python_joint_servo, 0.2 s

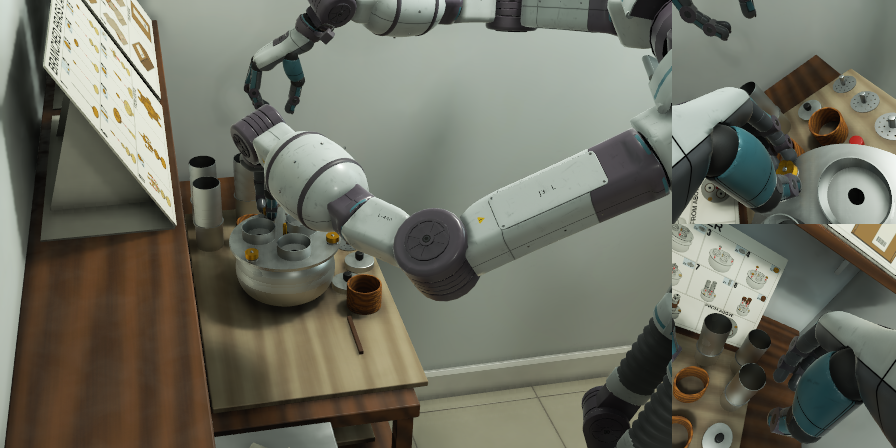R joints 77 53 -59 95 55 -69 34, 801 -325 275, -1 0 -100, 100 6 -1, 32, tips 21 31 153, 34 84 155, 9 84 154. L joints 73 14 -59 70 73 -66 -31, 785 -116 148, 0 0 -100, -28 96 0, 14, tips 26 -41 153, 34 -77 155, 9 -74 154. Torso joints 540. Base. Camera 452 1608 1174, 10 -85 -52, -99 -12 1
right.servo_j([1.339, 0.933, -1.026, 1.652, 0.963, -1.211, 0.596])
right.gripper.move(0.032)
right.move_thumb(0.021, 0.031, 0.153)
right.move_index(0.034, 0.084, 0.155)
right.move_middle(0.009, 0.084, 0.154)
left.servo_j([1.269, 0.240, -1.038, 1.224, 1.265, -1.144, -0.543])
left.gripper.move(0.014)
left.move_thumb(0.026, -0.041, 0.153)
left.move_index(0.034, -0.077, 0.155)
left.move_middle(0.009, -0.074, 0.154)
torso.move(0.540)
base.move(0.000, 0.000, 0.000)

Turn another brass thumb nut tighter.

left.servo_j([1.273, 0.235, -1.037, 1.210, 1.280, -1.153, -0.570])
left.gripper.move(0.000)
left.move_thumb(0.017, -0.066, 0.143)
left.move_index(0.032, -0.061, 0.149)
left.move_middle(0.009, -0.066, 0.150)
